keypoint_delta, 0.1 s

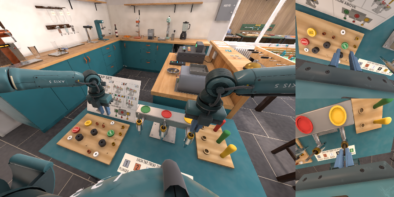R 187 343 224, 0 100 0, 96 0 -29, 7. L -236 412 371, 1 100 -1, 98 -1 -22, 28. Base. Head 11 40. Camera 592, 0 64 77, 100 0 0

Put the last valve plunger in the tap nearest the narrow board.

R500509500506501498494501502 L500500500 B500500500
